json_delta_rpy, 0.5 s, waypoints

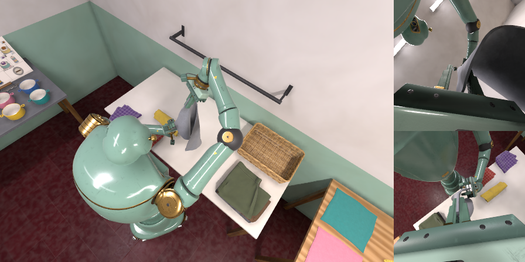R 386 -4 583, -42 20 -89, 42 91 0, 3. L 343 29 433, -6 -45 89, 91 -40 -14, 33. Base. Camera -42 -366 1288, 42 29 -86, 64 -76 6

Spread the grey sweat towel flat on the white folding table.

{"right": {"position": {"x": 0.1, "y": 0.1, "z": 0.2}, "rotation": {"roll": 0.0, "pitch": 0.0, "yaw": 0.1}, "grip": 0.01}, "left": {"position": {"x": -0.2, "y": -0.5, "z": 1.4}, "rotation": {"roll": 0.1, "pitch": 0.0, "yaw": 0.1}, "grip": 0.20}, "base": {"forward": 0.0, "left": -0.1, "turn_left": 0.0}}
